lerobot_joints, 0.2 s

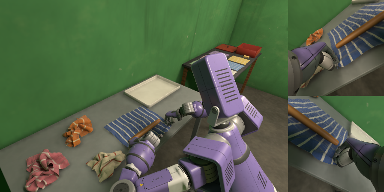R joints 62 52 -43 138 30 -94 61, 440 -169 856, 0 0 -100, 100 -3 0, 0, tips 16 47 120, 21 56 123, 4 57 124, -13 56 122. L joints 97 63 -79 139 39 -80 76, 439 168 872, 1 0 -100, -100 3 -1, 0, tips 14 -50 120, 21 -55 125, 5 -51 123, -12 -51 122. Torso joints 370. Base. Camera 5 653 1702, 53 -64 -56, -75 -66 5
{"right_j1.pos": 62.3, "right_j2.pos": 51.7, "right_j3.pos": -43.2, "right_j4.pos": 137.7, "right_j5.pos": 30.0, "right_j6.pos": -93.6, "right_j7.pos": 61.5, "right_grip.pos": 0, "right_thumb_x.pos": 15.7, "right_thumb_y.pos": 47.2, "right_thumb_z.pos": 120.4, "right_index_x.pos": 20.8, "right_index_y.pos": 55.8, "right_index_z.pos": 123.4, "right_middle_x.pos": 4.1, "right_middle_y.pos": 57.2, "right_middle_z.pos": 123.7, "right_ring_x.pos": -12.5, "right_ring_y.pos": 55.8, "right_ring_z.pos": 121.8, "left_j1.pos": 96.6, "left_j2.pos": 63.1, "left_j3.pos": -79.3, "left_j4.pos": 139.0, "left_j5.pos": 38.5, "left_j6.pos": -80.3, "left_j7.pos": 76.1, "left_grip.pos": 0, "left_thumb_x.pos": 14.3, "left_thumb_y.pos": -49.6, "left_thumb_z.pos": 120.0, "left_index_x.pos": 20.6, "left_index_y.pos": -54.9, "left_index_z.pos": 124.6, "left_middle_x.pos": 4.6, "left_middle_y.pos": -51.2, "left_middle_z.pos": 122.9, "left_ring_x.pos": -12.1, "left_ring_y.pos": -51.1, "left_ring_z.pos": 121.8, "t1.pos": 370.4, "forward.pos": 0.0, "left.pos": 0.0, "turn_left.pos": 0.0}

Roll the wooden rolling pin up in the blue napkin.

{"right_j1.pos": 63.4, "right_j2.pos": 51.5, "right_j3.pos": -42.6, "right_j4.pos": 137.5, "right_j5.pos": 31.2, "right_j6.pos": -94.3, "right_j7.pos": 61.0, "right_grip.pos": 0, "right_thumb_x.pos": 17.0, "right_thumb_y.pos": 52.1, "right_thumb_z.pos": 118.5, "right_index_x.pos": 20.8, "right_index_y.pos": 50.6, "right_index_z.pos": 122.3, "right_middle_x.pos": 4.1, "right_middle_y.pos": 55.9, "right_middle_z.pos": 122.9, "right_ring_x.pos": -12.5, "right_ring_y.pos": 54.9, "right_ring_z.pos": 121.7, "left_j1.pos": 97.1, "left_j2.pos": 62.9, "left_j3.pos": -78.9, "left_j4.pos": 138.6, "left_j5.pos": 39.5, "left_j6.pos": -80.5, "left_j7.pos": 75.6, "left_grip.pos": 0, "left_thumb_x.pos": 18.0, "left_thumb_y.pos": -64.5, "left_thumb_z.pos": 112.4, "left_index_x.pos": 20.1, "left_index_y.pos": -41.5, "left_index_z.pos": 118.7, "left_middle_x.pos": 4.8, "left_middle_y.pos": -47.4, "left_middle_z.pos": 121.0, "left_ring_x.pos": -12.1, "left_ring_y.pos": -51.0, "left_ring_z.pos": 121.8, "t1.pos": 370.4, "forward.pos": 0.0, "left.pos": -0.2, "turn_left.pos": 0.0}
